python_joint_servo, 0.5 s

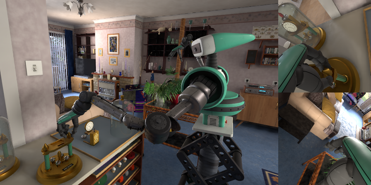R joints 95 75 -31 99 -96 115 -163, 379 -426 1323, -1 -1 -100, 100 -1 -1, 96, tips 15 -12 123, 21 106 124, 4 106 125, -13 107 122, -28 104 102. L joints 34 57 -9 80 39 -73 26, 553 546 960, -1 1 -100, -87 -50 0, 14, tips 16 -32 124, 23 -61 125, 6 -62 125, -10 -40 62, -21 -40 57. Torso joints 287. Base. Camera -65 957 1332, 49 -84 -22, -86 -51 4
right.servo_j([1.661, 1.313, -0.533, 1.721, -1.684, 2.012, -2.840])
right.gripper.move(0.096)
right.move_thumb(0.015, -0.012, 0.123)
right.move_index(0.021, 0.106, 0.124)
right.move_middle(0.004, 0.106, 0.125)
right.move_ring(-0.013, 0.107, 0.122)
right.move_little(-0.028, 0.104, 0.102)
left.servo_j([0.590, 0.988, -0.154, 1.404, 0.686, -1.283, 0.459])
left.gripper.move(0.014)
left.move_thumb(0.016, -0.032, 0.124)
left.move_index(0.023, -0.061, 0.125)
left.move_middle(0.006, -0.062, 0.125)
left.move_ring(-0.010, -0.040, 0.062)
left.move_little(-0.021, -0.040, 0.057)
torso.move(0.287)
base.move(0.000, 0.000, 0.000)

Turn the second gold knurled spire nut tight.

right.servo_j([1.660, 1.315, -0.533, 1.721, -1.684, 2.012, -2.840])
left.servo_j([0.878, 0.940, -0.189, 0.919, 1.284, -1.380, -0.887])
left.gripper.move(0.000)
left.move_thumb(0.016, -0.035, 0.123)
left.move_index(0.023, -0.059, 0.124)
left.move_middle(0.006, -0.061, 0.124)
left.move_ring(-0.009, -0.040, 0.059)
left.move_little(-0.021, -0.039, 0.054)
